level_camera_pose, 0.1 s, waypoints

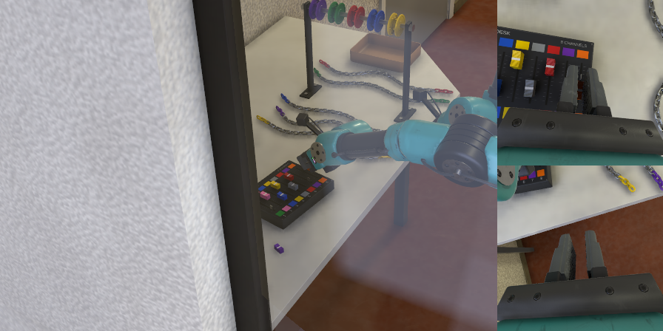R 299 1099 1549, -53 71 47, 66 0 75, 17. L 47 1183 1645, -56 64 53, 69 0 73, 11. Camera 1261, -5 58 81, 100 8 0
R575775637447571547566500575017 L512796661444564553569500573011

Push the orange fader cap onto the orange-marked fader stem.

L509797665444564553569500573000
